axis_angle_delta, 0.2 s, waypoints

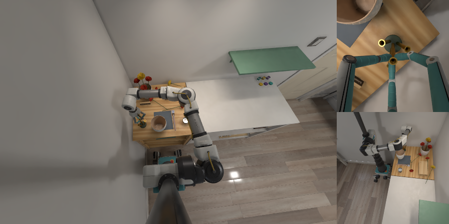R 434 215 947, 0 0 -100, -26 97 0, 6, tips 0 -9 197, 8 5 197, -8 3 197. Base. Camera 71 -6 1853, 42 -3 -91, -8 -100 0

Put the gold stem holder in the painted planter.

position: -0.1 -0.1 0.4; gripper: 0.0; thumb: 0.0 0.9 -0.4; index: -1.7 -1.1 -0.8; middle: 1.7 -0.5 -0.7
base: 0.0 0.0 0.0
